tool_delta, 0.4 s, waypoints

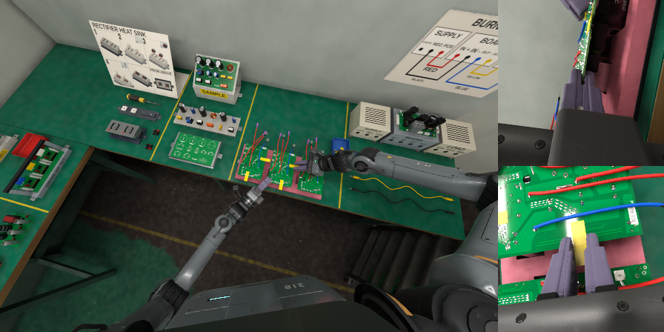R 229 751 245, -62 77 16, 24 0 97, 14. L 90 761 180, 69 0 72, 0 100 0, 2. Base. Camera 818, 0 95 31, 100 0 0

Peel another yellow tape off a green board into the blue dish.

R508500493500472500486 L500500500500500500498
